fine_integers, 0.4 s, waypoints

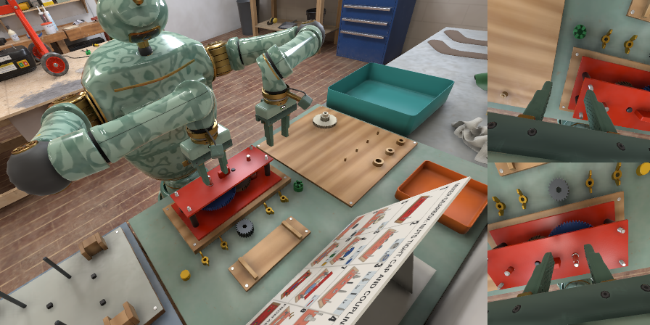R 439 -40 143, 0 0 -100, 0 -100 0, 47. L 448 179 143, 0 0 -100, -1 -100 0, 50. Base. Camera 878 -236 585, -63 41 -66, 63 77 -12
43932,-4034,14271,31372,-29,40,4682,44750,17853,14257,31378,-89,58,4983,0,0,0

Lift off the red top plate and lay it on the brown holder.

40825,151,12196,31417,-13,2,4681,40925,23408,14174,31424,-85,-46,4983,12,-19,0
